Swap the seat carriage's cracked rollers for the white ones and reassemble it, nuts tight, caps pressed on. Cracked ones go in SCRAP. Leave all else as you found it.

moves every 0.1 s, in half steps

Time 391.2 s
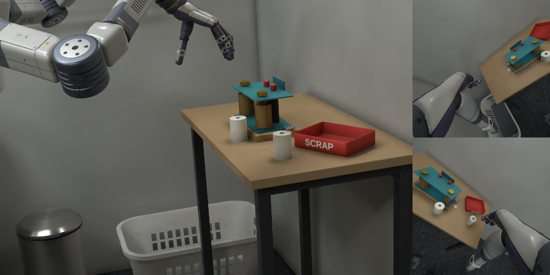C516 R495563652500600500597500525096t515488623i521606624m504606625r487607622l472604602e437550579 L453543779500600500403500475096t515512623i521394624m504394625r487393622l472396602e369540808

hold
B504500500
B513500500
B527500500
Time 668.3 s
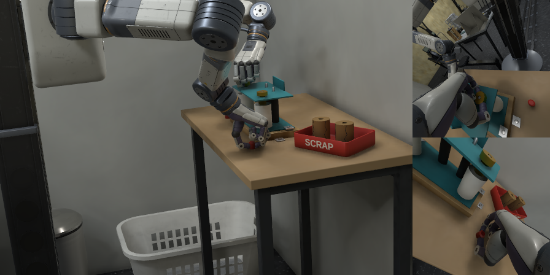C516 R522631681500600500597500525004t517533606i520559608m507545563r490543556l478542551e505537605 L522603745500600499554500584011t518473606i518436607m507457571r490460564l479461557e468537796

L499498496502590499500t501483493i503517492m500500497r500500497e548496427
L499498494502606500500m500500497r500500497l500500498
L497498495500598500500t496483493m500500497r500500497l500500498e540490425
L497500497500576502500t494483492i504518490m500500497r500500497l500500498
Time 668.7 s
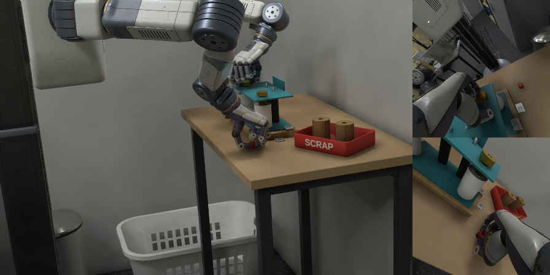C516 R522631681500600500597500525004t517533606i520559608m507545563r490543556l478542551e505537605 L522603745500600500592500539011t526472606i517435608m507457568r490460560l479460554e476537783

L498500500500546500500
R500500500 Lt493484492m500500497r500499498l500499498
L503500488
hold
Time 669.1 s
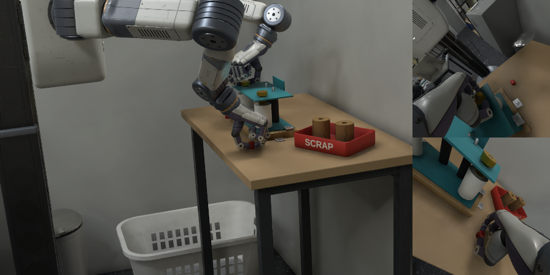C516 R522631681500600500597500525004t517533606i520559608m507545563r490543556l478542551e505537605 L521603746500600499598500520009t524471606i518436607m507456564r491459557l479459552e477536780

Lt492485492m500499499r499499499l500499499
R500496498t502510495i501487492 L503500488500500500500t496492496i502509496
R501488496t502509496i501489493 L503500488500498500500t501500500i500501500m500500501r500500501l500500501
R501478496502504500500t501507497i501490494 Lt500502500i500498500m500501501r501501501l500501501
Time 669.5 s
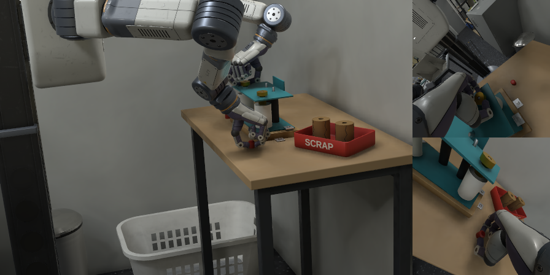C516 R522630681500600500597500525004t518533606i518559608m507545563r490543556l478542551e505537605 L521603746500600499598500521011t526471606i518436608m507456563r490458557l478459552e477536780

R502468499500512500500i502490495 L502500490500498498500t498504501i499497500
R500460500500520500500t500506497i501491495 Lt496508501i499493499m500501503r500500502l500500501
R501452504500524500500 Lt494508501i499492499m500500506r500502503l501502503
R501446506500528500500t500505498 L500492502t493504499i500495500m500500506r499501505l501501505
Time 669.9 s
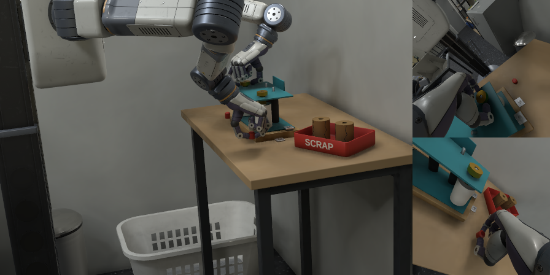C516 R522623680500600500599500515004t518533606i518559608m507545563r490543556l478542551e505534605 L522603744500600499598500521022t523479607i517428607m507457567r491460559l478460554e477536780

R502444509500530500500i502492496 L500476502t495500499i500499500m500499506
R504444509500530500500 L500460502500488500500t497498499r500499503l500500503
R506444512500530502500 L497450503500470500500i500501500m500500503r500500502
R507444516500530500500 L491450510500446502500t499499500r500500502l500500502e476474552
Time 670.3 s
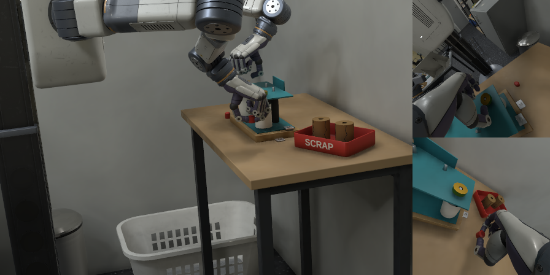C516 R523612682500600500600500495004t518533606i519559608m507545563r490543556l478542551e507530608 L522596745501600500596500529022t517479606i517427607m507456573r490460564l479461558e476533783

R508446520498530500500 L487452522500430500500r500500502
R509450523498530500500 L483454529500420500500
R512450527500530500500 L480458532500418500500e436478592
R513454532500530500500e510478547 L477466536498418501500e429478592
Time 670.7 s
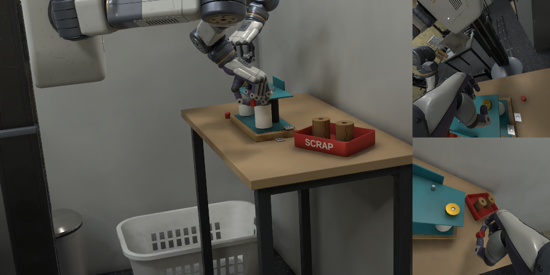C516 R525602687500600500597500475004t518533606i519559608m507545563r490543556l478542551e509526615 L519587749501600500571499570021t517479606i517428607m507457574r490460566l479461559e467529797

R515458534500530500500 L474478541500418502500e418480590
R518462539500528500500 L472494543500418500500
R519468543500528500500 L472514543500418500500
R520474546498530500500 L475530537498418500500
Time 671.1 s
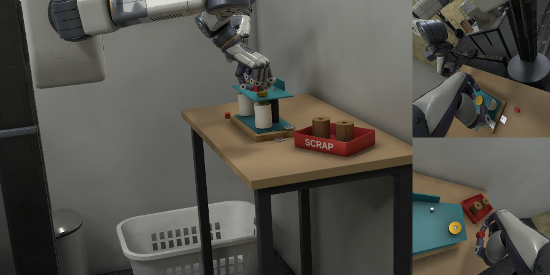C516 R528595694500600500590500457004t518533606i519559608m507545563r490543556l478542551e511522625 L514586757501600501524499597021t517479606i517428607m507457574r490460566l479461559e451527813

R522480548498530500500 L480540532498418500500e413504558
R523488551500530500500 L484546525500418500500e426498544
R523492552500530500500 L487550520500418500500e432496536
R523498552500530500500e497490577 L488552516500418500500e447494527
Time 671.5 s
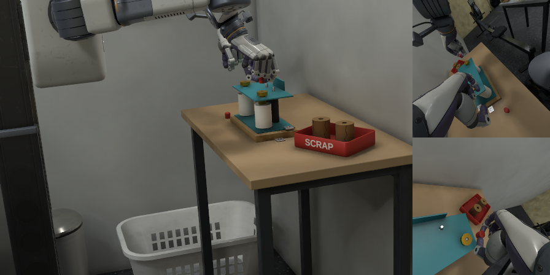C516 R532592703500600500580500440004t518533606i519559608m507545563r490543556l478542551e512523639 L510594762500600501471499596021t517479606i517428607m507457574r490460566l479461559e436527823

R523504552500530500500e494490579 L490556516500418500500e457490517
R523502551500528498500 L495550513500420498500
R518508545500526500500 L494548509500428498500
R518510539500522500500 L495542505498434500500e488506506
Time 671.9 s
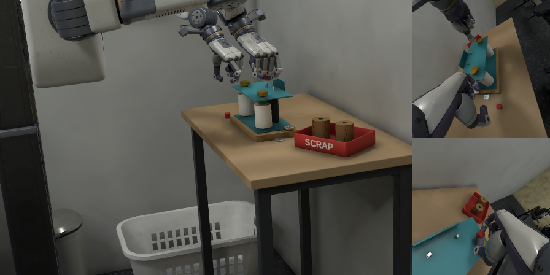C516 R536593713500600499567500426004t518533606i519559608m507545563r490543556l478542551e510523653 L509604765500600501427499569021t517479606i517428607m507457574r490460566l479461559e430524825

R517512535502520500500 L495542503498434500500
R513514532500520498500 L495546505500432500500
R512514529500518498500 L498548508500428498500
R513512525500516500500e490528537 L500550508500424498500e497592497
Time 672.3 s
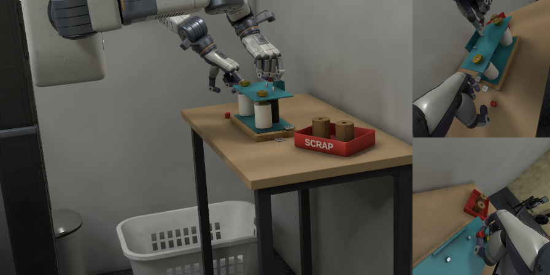C516 R538595719500600500557500418004t518533606i519559608m507545563r490543556l478542551e508526662 L507613766499600500405499532021t517479606i517428607m507457574r490460566l479461559e429531826

R510510521500512500500e492530527 L501550506500424498500
R505510513500508500500e496530518 L499542506500434498500
R504504509500506498500e497516512 L501532502500448498500
L500526502500460500500
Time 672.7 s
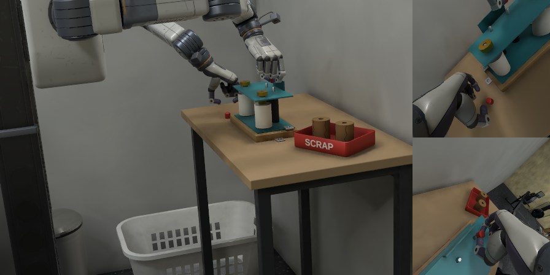C516 R540597722500600500551500414004t518533606i519559608m507545563r490543556l478542551e507531666 L507621767500600500401500489021t517479606i517428607m507457574r490460566l479461559e431544824

L500518500500474500500
L498510501500486500500
hold
hold
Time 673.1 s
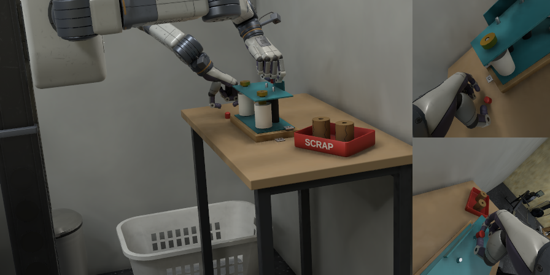C516 R540597722501600500551500414004t518533606i519559608m507545563r490543556l478542551e507531667 L507623767500600500403500477021t517479606i517428607m507457574r490460566l479461559e433547823

hold
R499502498498500500500 L500516500t500496500i500504500
R498504500496500499500e499514506 L502530500t500498500i500502500e502508499
R498508500494500499500e496522507 L500540500t500497500i500503500e508518492
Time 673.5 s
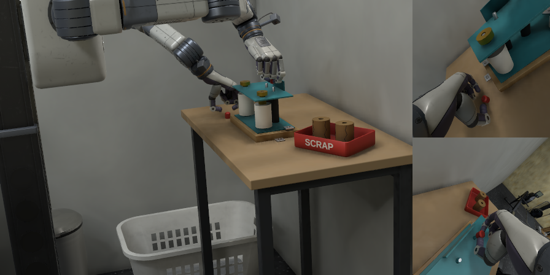C516 R540597722501600498551498414004t518533606i519559608m507545563r490543556l478542551e507532667 L507627767500600500403500477018t517476606i517430607m507457574r490460566l479461559e433548822

R498510500494500499500e497520505 L502534500502500500500t500499500
R499512498e499516506 L500524500t500499500
R498514500e499516504 L500514500t500499499i500502499
R500520500e499520504 Lt500501500i500500501
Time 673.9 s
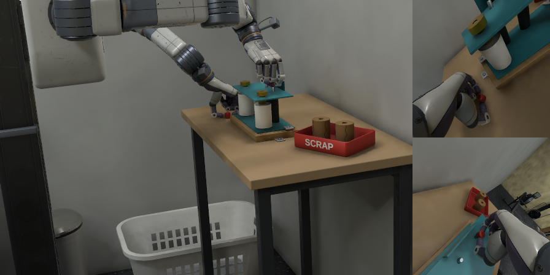C516 R540599722502600496551496414004t518533606i519559608m507545563r490543556l478542551e506536668 L507631767500600501403500477015t517475606i517432607m507457574r490460566l479461559e435550821

R500518502e498520500 L500502500t501500500
R500512500
R500506500
Li500500499
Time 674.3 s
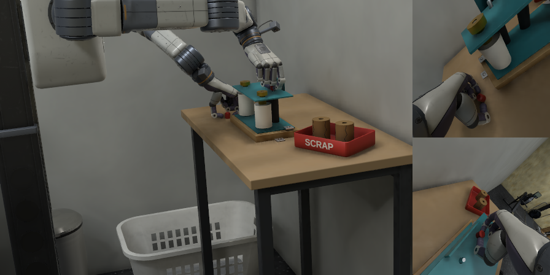C516 R540602722502600496551496414004t518533606i519559608m507545563r490543556l478542551e506538668 L507631767500600501403500477015t518475606i517431608m507457574r490460566l479461559e435551821

Lt499500500
hold
Rt500504498i501492495
hold
Rt500510495i502486491m500500501r500499501l501499501
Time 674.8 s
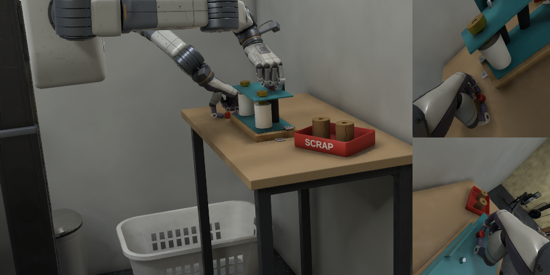C516 R540602722502600496551496414004t518533606i519559608m507545563r490543556l478542551e506538668 L507631767500600501403500477015t517475606i517431607m507457574r490460566l479461559e435551821

R500502500500496500500t502518490i504480486
R500504500t503523487i505477482
R500508500m500500499r500501500
R500514500t503523486i506476482r500501499l500501499
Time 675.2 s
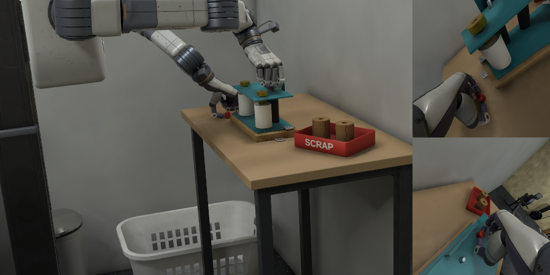C516 R540602722502600496552496415004t518533606i518559608m507545564r490542557l478541552e506538667 L507631767500600501403500477015t517475606i517431607m507457574r490460566l479461559e435551821

R500518500
R500524500
R500530500
R500534500t503524485i505476484
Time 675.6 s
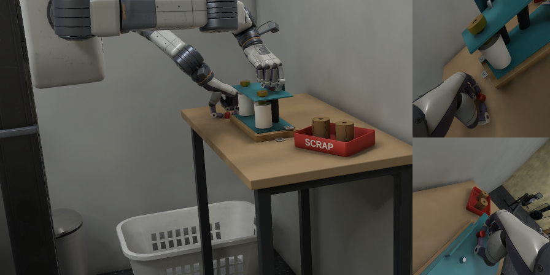C516 R540603722503600496552496415004t518533606i518559607m507545563r490543556l478542551e506539668 L507631767500600501403500477015t517475606i517431607m507457574r490460566l479461559e435551821

R500538500e497528505
R500540500e496528499
Re497526503
hold
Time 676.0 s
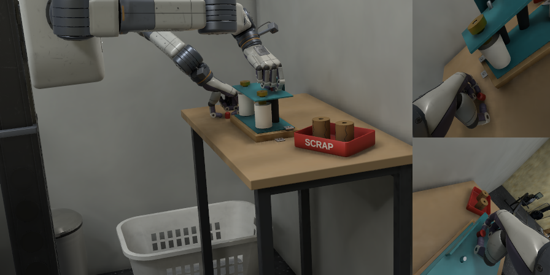C516 R540603722503600497552495415003t518534604i518560607m507545563r490543556l478542551e506540668 L507631767500600501403500477015t517475606i517431607m507457574r490460566l479461559e435551821

hold
hold
R500526498t503521489i505476485
R500516498t502518491i504479488
R500508498t502516493i504481490
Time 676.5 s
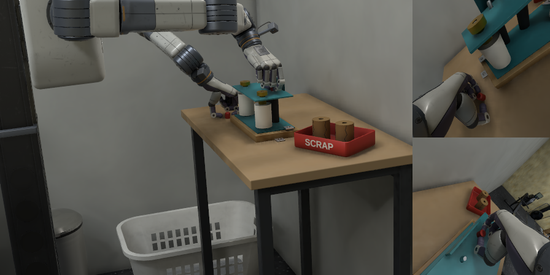C516 R540603722503600496552495415003t518534604i518560608m507545563r490543556l478542551e506540667 L507631767500600501403500477015t517475606i517431607m507457574r490460566l479461559e435551821

R500502498t501514494i503482491
R500496498i503483491
R500492500500500502500t501513494i503485492
R500492500
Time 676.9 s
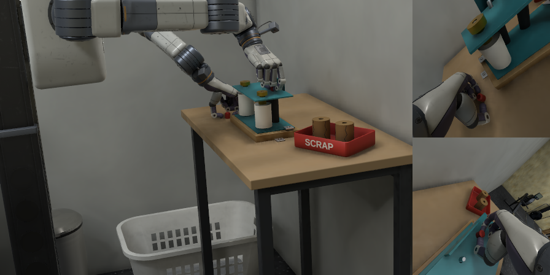C516 R540602722502600496552496415003t518534606i519559609m507545563r490543556l478542551e506540667 L507631767500600501403500477015t517475606i517431607m507457574r490460566l479461559e435551821

R500492500t501513493
Ri503487492
Rt502512493
hold
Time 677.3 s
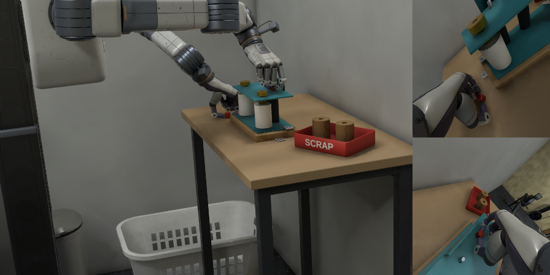C516 R539602722501600496552496415003t518533606i522559609m507545563r490543556l478542551e506539667 L507631767500600501403500477015t517475606i517431607m507457574r490460566l479461559e435551821

hold
hold
R501494502500498500500t501506497i498492496 L500500500498498500500t501495500i501504500
R501494502500496500500t501500500i499500500 L500500500498496500500
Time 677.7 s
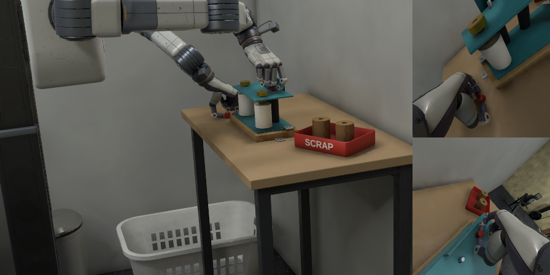C516 R539602722501600496553496415003t518533606i522559609m507545563r490543556l478542551e506539667 L507631767500600500403500477014t517474606i517432607m507457574r490460566l479461559e435551821

Rt501498500i501502500 Li500504500
Rt500496500i501504499 L500500502500498500500i500504500
R500498500500498500500t499489499i500511498m500499503r500499502l500499501 Lt500499500i500504500
R500500500t497481504i497523500m500500506r500500504l501498505 Lt500498500i501504500
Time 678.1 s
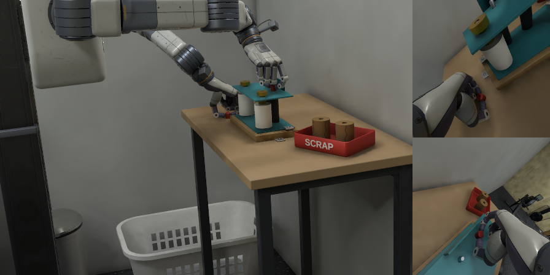C516 R540601722501600496554496416012t518528607i523565609m507544564r490543556l478542551e506539667 L507631767500600500403500475007t518469606i518438607m507457574r490460566l479461559e434551821

R500488500t498480513i497526514m500499507r500499504l500499503 Lt500497500i501504500
R500472498t498477516i495524516m500500506r500497504l501499505 Lt500499500i500500501
R497456493500494500500t500483512i495513511m500500505r500498504l501499504 Lt500496498i500504498m500500499r500500499l500500499
R493454484500486500500t501491505r500499505e513450470 Lt501491495i501509494m500500497r500500497l500500497
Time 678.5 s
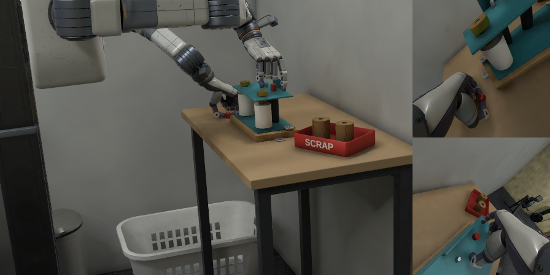C516 R539597722501600496555496417056t516500623i517597625m507544572r490540562l479540557e507536666 L507631767500600500403500475005t517468606i518439608m507457574r490460566l479461559e434551821

R489454469500474500500t499497501l500500502e515426452 Lt502488493i503513492l501500497
R482458453501466502500i499499500e517422428 Lt501489495i502512494m500500497r500500497
R479460440501462502500l500500501e516442413 L499500498t501488495i502513494m500500497r500500497l501499498
R476462435501460504500e512456404 Li502513493m500500497r500500497l500500498
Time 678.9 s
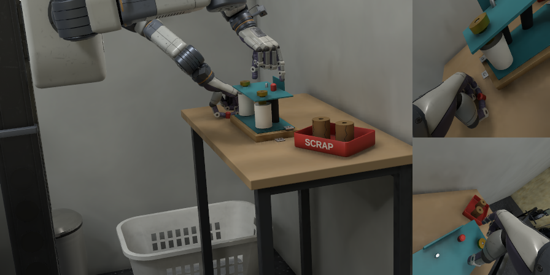C516 R537588714501600497571497429058t515497625i515596626m507544574r490540566l478540559e510523653 L507631767500600500403500475003t518466606i518440608m507457570r490460562l479460556e434551821

R478464435500460502500e503446406 Lm500500497r500500497l500500498
R476468435500460502500e495438406 Li500513492m500500497r500500497l500500498
R476468435500460502500
R475470433501458504500 Li498513492m500500497r500499498l500499498
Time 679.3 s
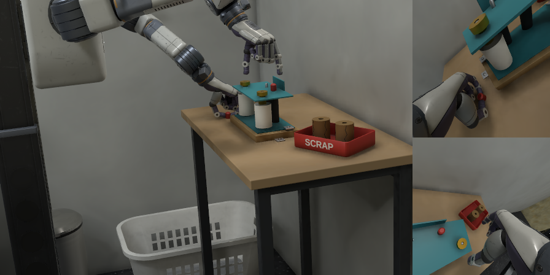C516 R532582702501600497587497450058t514497625i515596626m507544574r490540566l478539559e510513635 L507631767500600500403500475003t517466606i519440608m507457566r491460558l479460553e434551821

R475470433501458502500
R475472431501458502500
R475472431500460502500 Lt503488494m500499499r499499499l500499499
R476472433500460502500
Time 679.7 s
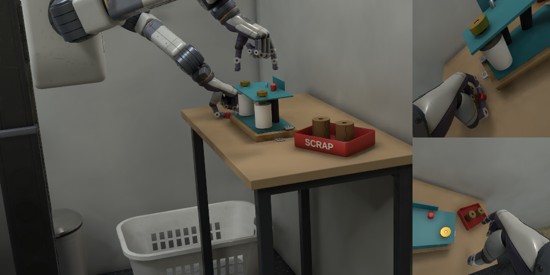C516 R527576688500600498597499476058t514497625i515596626m507544574r490540566l478539559e506509614 L507631767500600500403500475003t518466606i522440608m507456564r490459557l478459552e434551821

R476474433501460502500e457508385
R477476431501460502500 Lm500499499r500498499
R475480431502460500500
R475482433502462500500
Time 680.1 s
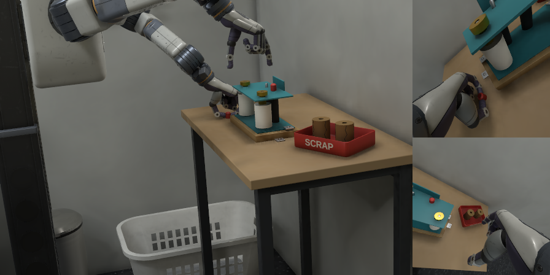C516 R523572675500600499600500503058t514497625i515596626m507544574r490540566l478539559e496511592 L507631767500600500403500475003t519466606i522441608m507455563r490457556l478458551e435551821

R477484441500466500500
R483488451500472502500
R488494464500478500500
R493498476500486500500
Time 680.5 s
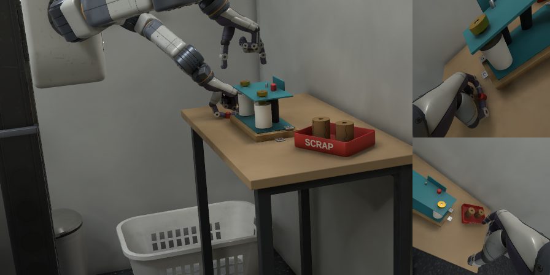C516 R519569666500600500597500522058t514497625i515596626m507544574r490540566l478539559e485515577 L507631767500600500403500475004t519466606i522441608m507455562r490457556l478458551e434551821

hold
R499500498500498502500
hold
R500500500
